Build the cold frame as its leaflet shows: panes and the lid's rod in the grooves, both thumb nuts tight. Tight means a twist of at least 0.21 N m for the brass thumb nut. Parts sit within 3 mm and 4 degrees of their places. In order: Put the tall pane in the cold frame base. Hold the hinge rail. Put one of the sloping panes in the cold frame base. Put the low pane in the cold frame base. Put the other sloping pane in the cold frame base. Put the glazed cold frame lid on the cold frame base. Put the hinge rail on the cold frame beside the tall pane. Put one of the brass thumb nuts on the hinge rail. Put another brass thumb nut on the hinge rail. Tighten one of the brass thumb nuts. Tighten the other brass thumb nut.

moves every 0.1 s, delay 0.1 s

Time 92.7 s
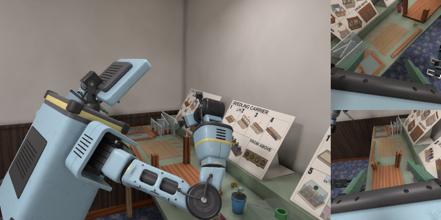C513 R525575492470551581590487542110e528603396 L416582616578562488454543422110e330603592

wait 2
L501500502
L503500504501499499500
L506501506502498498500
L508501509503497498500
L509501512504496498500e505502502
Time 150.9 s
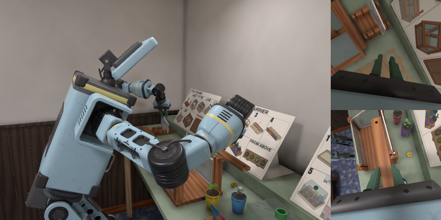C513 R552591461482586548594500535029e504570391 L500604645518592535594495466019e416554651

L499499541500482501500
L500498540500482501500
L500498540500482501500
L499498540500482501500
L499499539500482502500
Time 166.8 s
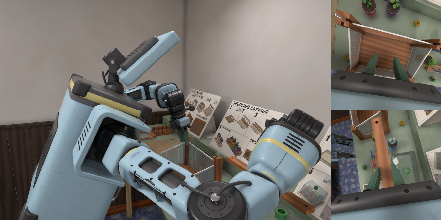C513 R571591409481586548593500537029e525570338 L523599507523597503537494407040e477548572

L483494550497500505500
L483494550497500505500e457503531
L484493550497500505500e456501527
L485493550497500505500
L484493550497500505500
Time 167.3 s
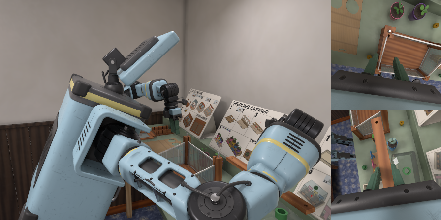C513 R571591409481586548593500537029e525570338 L514596534515599497538491408040e453550590

L484494550497500505500
L484493550497500505500
L484493550497500505500
L484494550497500505500
L484495550497499504500
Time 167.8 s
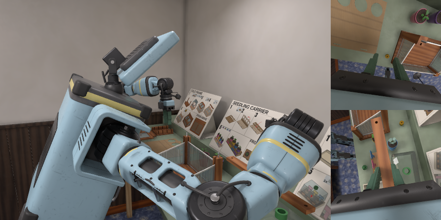C513 R571591409481586548593500537029e525570338 L504592562506599490538488408040e432554597

L484496550498499503500
L483497550499500502500e475501503
L482500550e476499502
L481502550500500501500
L481503550500500500500
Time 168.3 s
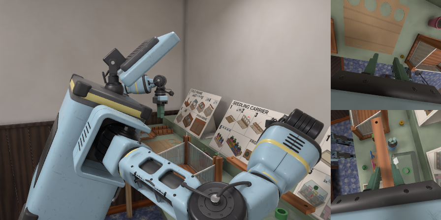C513 R571591409481586548593500537029e525571338 L493591590502599487539487409040e418555598

L481505550501500499500
L480508549502500498500
L479510548503500497500
L479511548503500495500
L479513547504500494500
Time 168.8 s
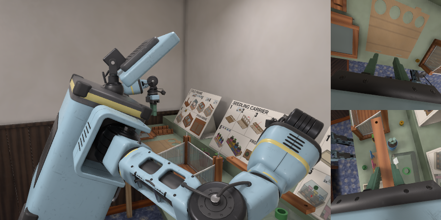C513 R571591409481586548593500537029e525571338 L481595616506599489538488408040e407558598

L478515547505500494500
L477516546505500493500
L477518545505500492500
L477520544506500491500
L478521544507500491500
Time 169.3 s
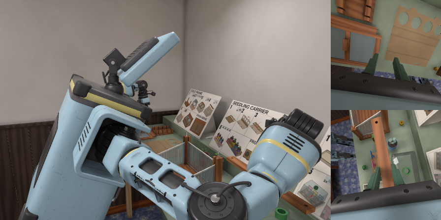C513 R571591409481586548593500537029e525571338 L468604641519598498537491407040e397561596

L477521544507500490500
L477521543507500490500
L477522543507500490500
L479524540506500490500
L482526535505500491500
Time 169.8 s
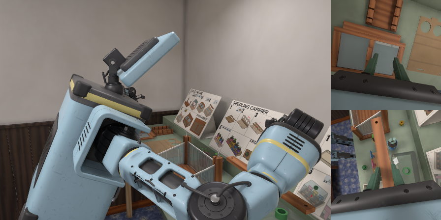C513 R571591409481586548593500537029e525571338 L453615665535593510535497407040e392563594

L488528526504500494500
L492529516503500496500
L498525506
L499518502
L500510500
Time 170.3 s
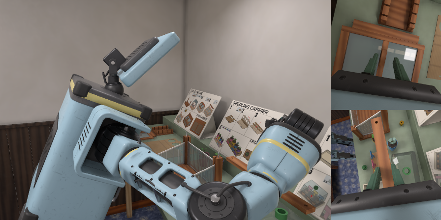C513 R571591409481586548593500537029e525571338 L448630675543589515535499406040e396566595

hold
hold
L501500500
L501501500
L501505501501500500500
L500511501
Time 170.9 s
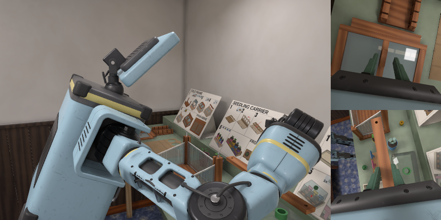C513 R571591409481586548593500537029e525571338 L448631675543589516535499406040e397566595

L501516502
L501519503501500500500
L501518503
L500514502
L500507501
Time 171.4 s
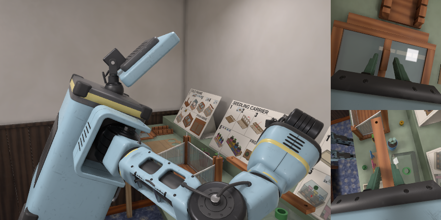C513 R571591409481586548593500537029e525571338 L448640676543589517535501406040e400569596

L500502500
hold
L500500500500500500460
hold
hold
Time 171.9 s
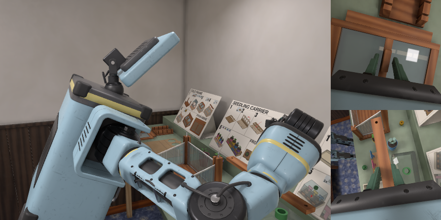C513 R571591409481586548593500537029e525571338 L448642676543589517535501406029e401570596

hold
hold
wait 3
L500492500
L500483499
L502470497
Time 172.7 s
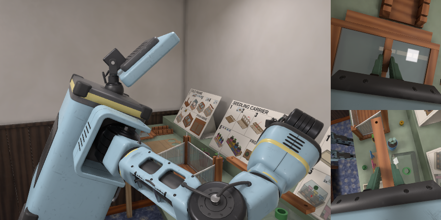C513 R571591410481586548593500537029e525571338 L448640676542589517535501406017e401570596

L505460493499500500500
L509456483497500501500
L515459473496500503500
L521468464495500504500
L526477457494499505500
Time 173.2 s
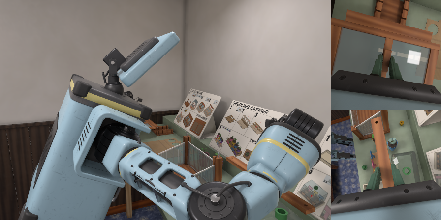C513 R571591409481586548593500537029e525571338 L454619667540591513536498407017e392564594

L527484453493500505500
L527487453493500505500
L527488452492500505500
L528488451492500505500
L528488451493500505500
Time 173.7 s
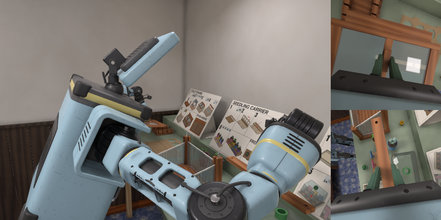C513 R571591409481586548593500537029e525571338 L469611643531595502537489408017e390562594

L527488451494500504500
L525488451494500503500
L524488450495500503500
L523488450496500502500e514498504
L522488450497500501500e514496504
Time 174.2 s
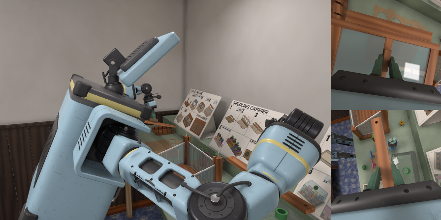C513 R571591410481586548593500537029e525571338 L484604616525597492539483410017e397563596

L520488450e514496503
L519488450
L519488449500500498500
L518488449501500497500
L516488449502500497500
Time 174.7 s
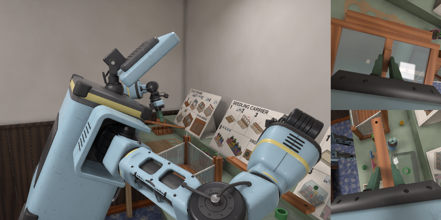C513 R571591409481586548593500537029e525571338 L496598589526596491539481410017e405561597

L515488449502500496500
L514488449503500495500e525492500
L513489448504500494500
L512489448505500493500
L510489449505500493500
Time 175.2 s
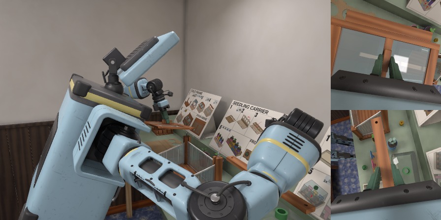C513 R571591409481586548593500537029e525571338 L505592561534594498538484409017e418558598

L510487449506500493500
L510488449507500493500e549484488
L510489448507500492500e552481483
L510488448506500492500e555481476
L510488449506500493500e556478469
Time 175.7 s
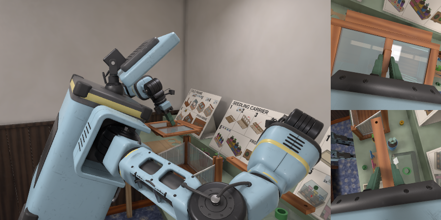C513 R571591409481586548593500537029e525571338 L511585532546588510537491408017e443551594

L509489449506500493500
L510493448507500492500
L510501450506500492500e549483450
L508515457505501493500e536481455
L506526466504501495500e529491461
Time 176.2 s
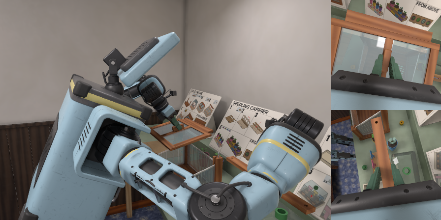C513 R572591409481586548593500537029e525571338 L518583505558579521537497407017e474540573

L503534479503500497500e524508472
L501536489e518516482
L500530495
L500520498500501500500
L499509500
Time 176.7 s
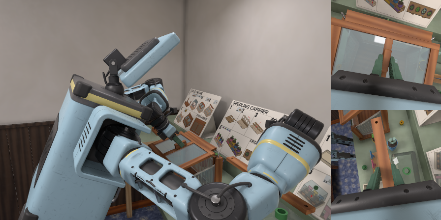C513 R572591409481586548593500537029e525571338 L520600496560576524537500407017e486543559

L499503500
hold
hold
hold
L500501501500499500500
L500503501
